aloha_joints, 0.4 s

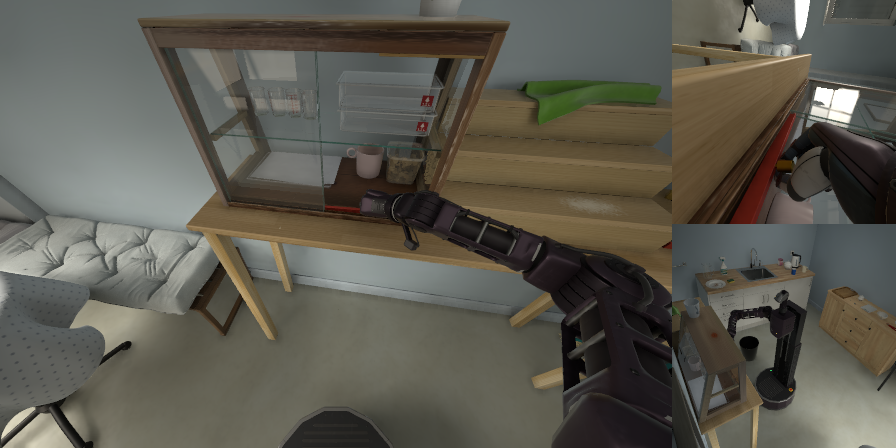R joints 69 48 -76 106 41 -36 -27, 605 -102 1046, 81 -13 -58, 16 99 0, 0, tips 10 35 101, 15 45 103, 5 37 54, -8 34 50, -18 34 45. Torso joints 726. Base. Head 0 45. Camera 134 -3 1450, 71 0 -71, 0 -100 0
[1.200, 0.843, -1.333, 1.846, 0.713, -0.627, -0.472, 0.00, 0.010, 0.035, 0.101, 0.015, 0.045, 0.103, 0.005, 0.037, 0.054, -0.008, 0.034, 0.050, -0.018, 0.034, 0.045, 0.726, 0.000, 0.000, 0.000, -0.001, 0.784]

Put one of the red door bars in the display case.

[1.208, 0.843, -1.334, 1.851, 0.722, -0.634, -0.474, 0.00, 0.012, 0.031, 0.104, 0.013, 0.048, 0.104, 0.005, 0.038, 0.055, -0.009, 0.035, 0.049, -0.018, 0.034, 0.045, 0.726, 0.000, 0.000, 0.000, -0.002, 0.784]
